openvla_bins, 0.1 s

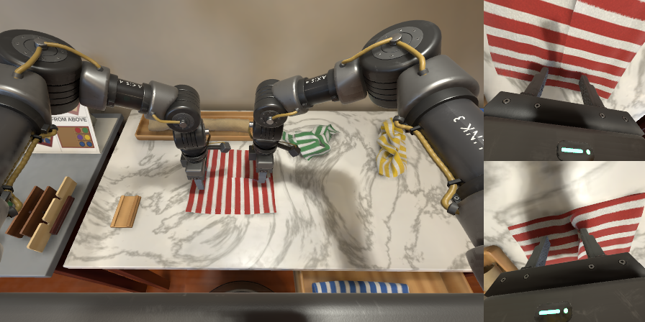R 65 32 730, 0 58 81, -2 81 -58, 60. L -129 52 720, 0 58 81, -2 81 -58, 60. Base. Head 0 54. Camera 1463, 0 -58 -81

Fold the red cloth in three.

128 127 128 128 128 128 139 128 126 129 128 128 128 140 128 128 128 128 128
